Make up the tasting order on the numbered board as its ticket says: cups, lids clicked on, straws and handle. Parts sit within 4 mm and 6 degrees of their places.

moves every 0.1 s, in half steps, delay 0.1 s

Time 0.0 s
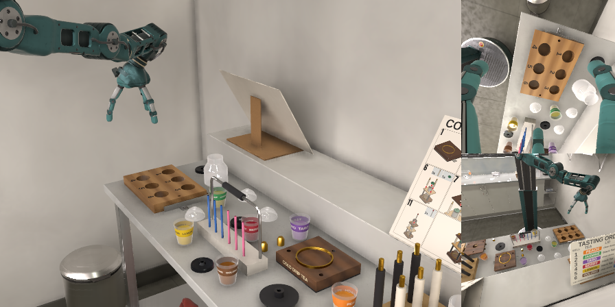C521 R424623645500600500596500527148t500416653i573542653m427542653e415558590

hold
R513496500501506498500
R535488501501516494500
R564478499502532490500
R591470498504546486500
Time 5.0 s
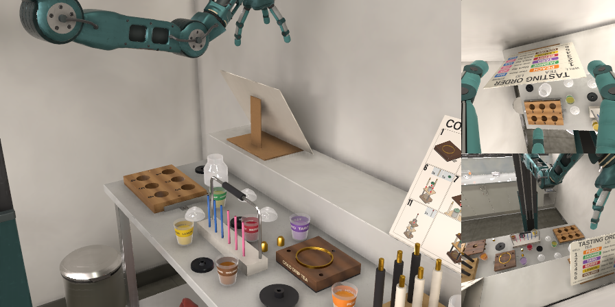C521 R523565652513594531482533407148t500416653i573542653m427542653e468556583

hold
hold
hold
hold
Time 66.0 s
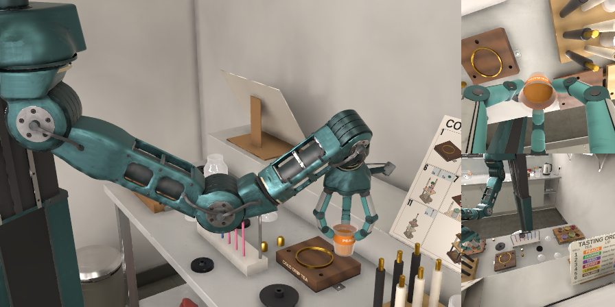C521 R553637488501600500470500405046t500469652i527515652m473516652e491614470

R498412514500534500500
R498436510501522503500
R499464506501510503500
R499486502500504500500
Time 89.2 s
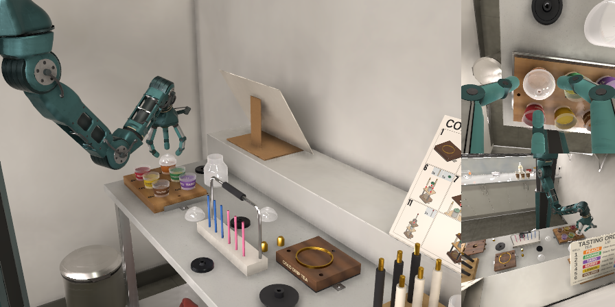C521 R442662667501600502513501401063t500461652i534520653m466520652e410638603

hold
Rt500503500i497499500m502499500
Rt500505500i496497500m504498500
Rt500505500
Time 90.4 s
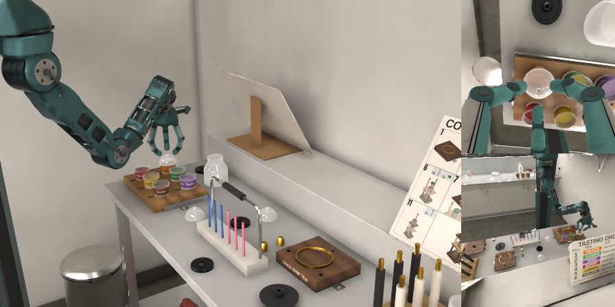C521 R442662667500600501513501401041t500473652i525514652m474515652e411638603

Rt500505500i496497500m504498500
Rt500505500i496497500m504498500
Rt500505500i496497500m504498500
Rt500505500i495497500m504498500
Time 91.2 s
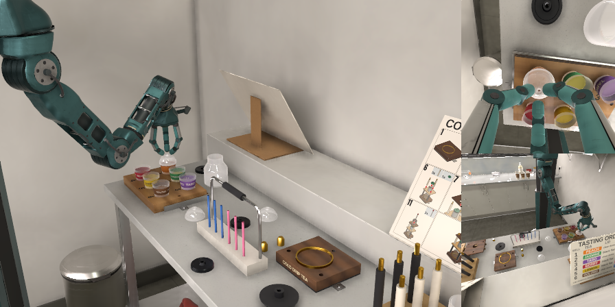C521 R442662667500600501513501401016t500486653i514508653m483510652e411638603

Rt500505500i495497500m504498500
Rt500505500i495497500m504498500
Rt500505500i495497500m504498500
Ri495497499m504497500
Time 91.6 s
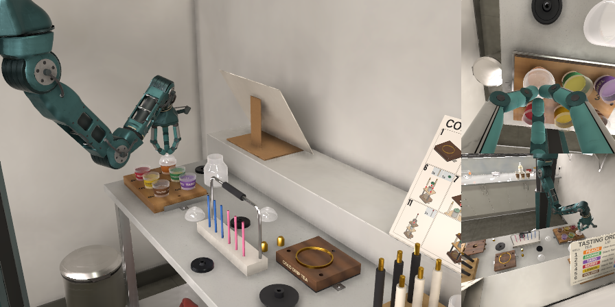C521 R442662667500600501513501401005t500492653i508505653m488507653e411638603

Rm504497500
Rm505497500
Rm505497500
Rt500504498i495497497m503498498
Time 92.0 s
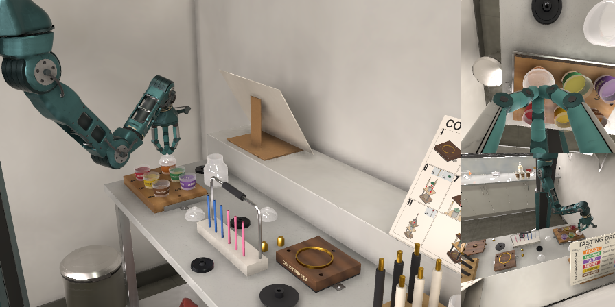C521 R442661667500600501513501401000t500493654i507504654m491505653e411638603

Rt500506497i492496496m505497496
hold
R499506497t500506497m505497497
R497510497497500501500
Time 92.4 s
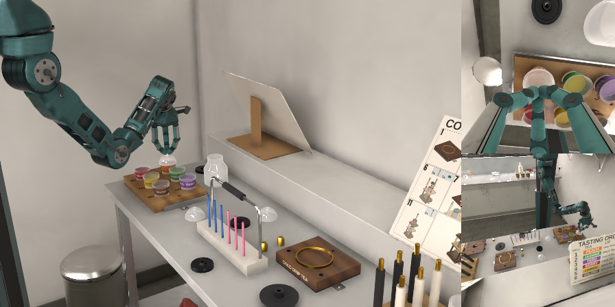C521 R442661667500600501513501401000t500493653i507504654m492504653e411638603

R497514497t500505497
R496520498
R497524497i494497497
R497528497t500505497
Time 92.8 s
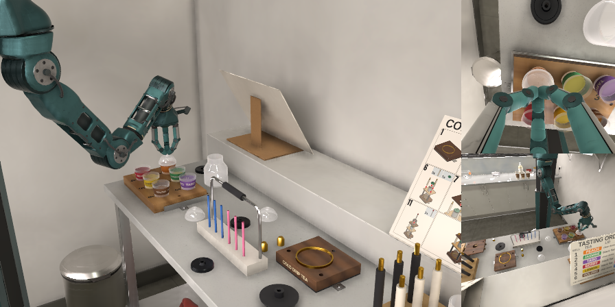C521 R443662667501600501513501401000t500493653i506503653m492504652e410638603

R496528498
Rt500504498i495497498
Rt500504498
hold
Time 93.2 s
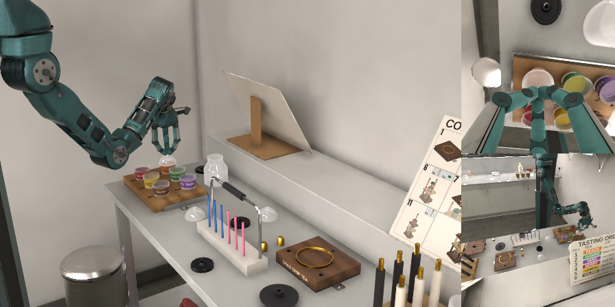C521 R443662667501600502513501401000t500493653i506504652m493504652e410638603

R496524498t500503498i496498498m504498498
R496508498t500493500i506503501m496503500
R498492499t500475501i523513502m480512502
R512484508499506502500t500466500i534519501m470517501
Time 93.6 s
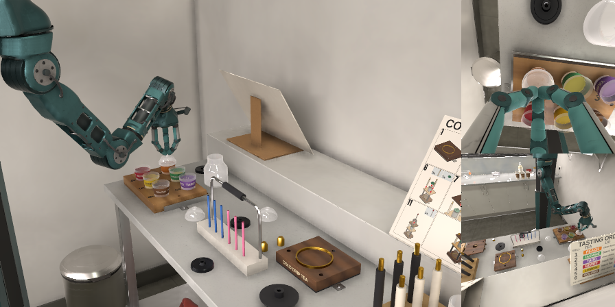C521 R442662667501600501513501401000t500492653i507504652m492505652e410638603

R531478519500514500500t500467499i530517500m473516500
R556484532500528500500t500481499
R576496546500542500500t500492499i507504499
R586518553500548500500t500499500
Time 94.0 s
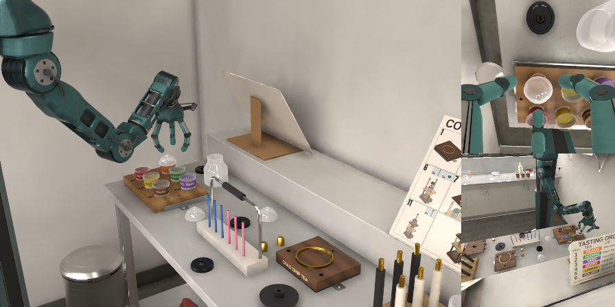C521 R447659670500600500505500400067t500457653i537521654m466520653e414633607

R584540552501548498500
R567564540502538496500
R548578529502526496500i499500500
R529570518501514498500t500501500
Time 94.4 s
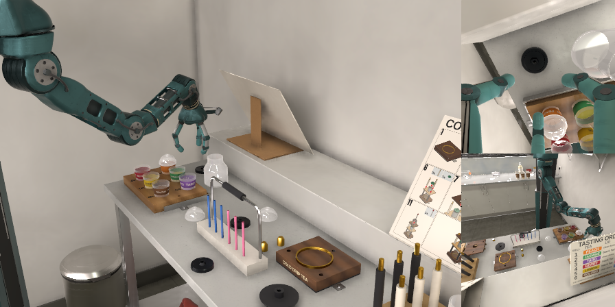C521 R466667681499600499469499405076t500454653i540523653m461522652e421623614

R515550509503506499500
R507528503
hold
R500502500501500498500
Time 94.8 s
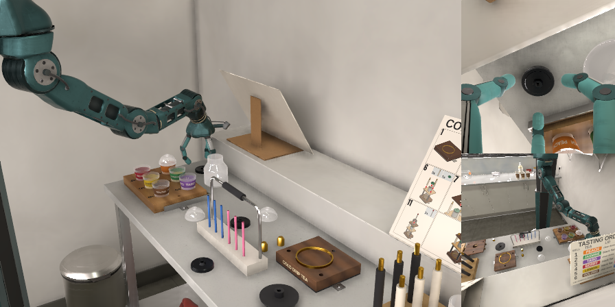C521 R470678684499600500462499407075t500454653i540523653m461522652e423620616

hold
R500502500
R500516500
R500530500
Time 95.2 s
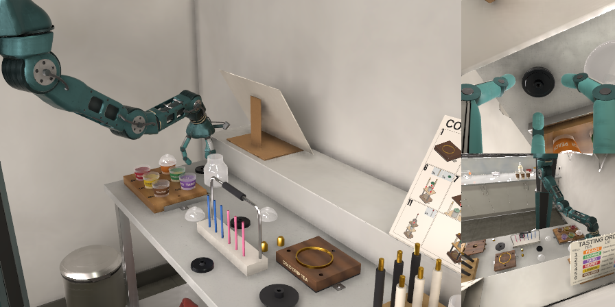C521 R470679684500600500462500407075t500454653i540523653m461522652e423620616

R499534502
R499528502
R500516500
hold
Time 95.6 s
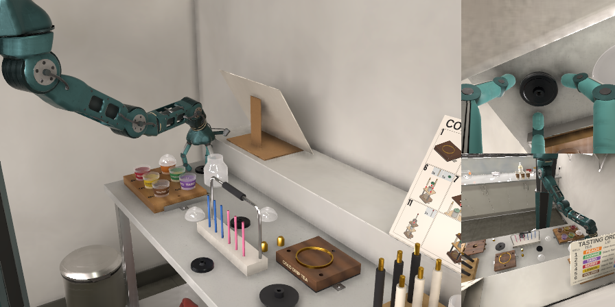C521 R470685684500600500462500407075t500454653i540523653m461522652e423619616

R498506499
Ri499500500
Rt500503500i497498500m502499500
R498502499t500509500i492496500m507496500
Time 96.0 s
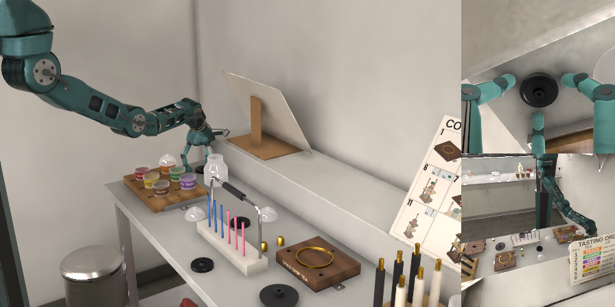C521 R470685684500600500462500407075t500454653i540523653m461522652e423619617

R500500500t500501500i498499500m501499500
R500500500t500504499i493496499m506496499
Rt500505499i493496499m507496499
R498500499i493496499
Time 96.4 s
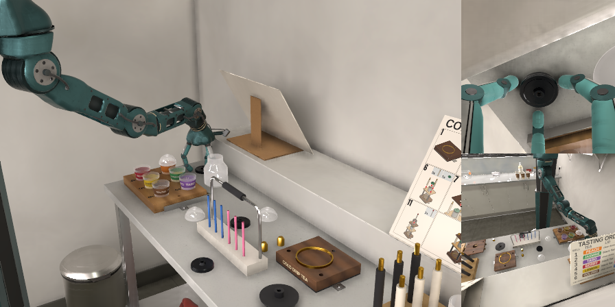C521 R470685684500600500462500407066t500459653i536521653m464521652e423619616

R496498498i495497499
R496498498t500504499i495497499m504498499
R496500500t500504499
Rm504498499
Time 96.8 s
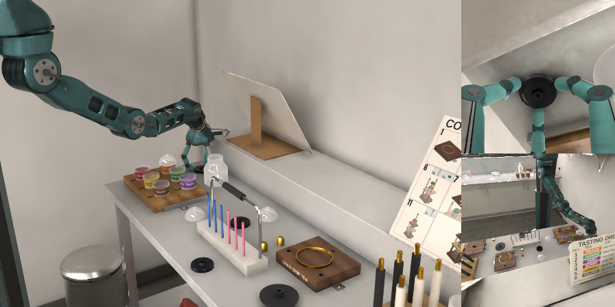C521 R470685684500600500462500407055t500464652i531518652m470517652e422620616

Rt500504500
hold
hold
Rt500502500
